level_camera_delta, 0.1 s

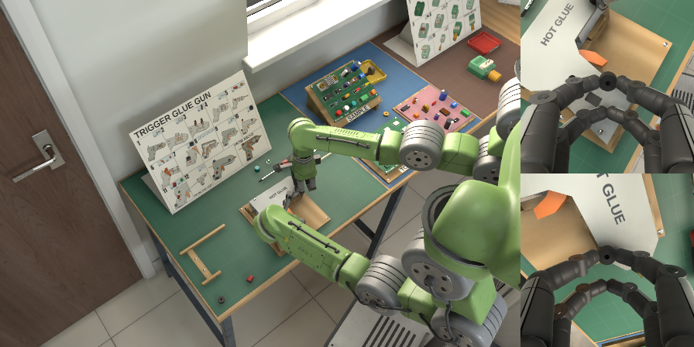R 130 1198 816, 7 100 2, -24 0 97, 14, tips 18 -15 146, 18 15 146, -18 5 143, -18 -7 143. L 76 1195 678, 20 85 49, 92 1 -39, 13, tips 18 15 146, 18 -14 146, -18 -6 142, -18 6 142. Base. Camera 2009, 0 81 58, 100 0 0

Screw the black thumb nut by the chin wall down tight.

R500500492500558500486t500508497i500488495m500496498r500505498 L501504499500500500487t500490496i498513495m500505498r500495498 B500500500
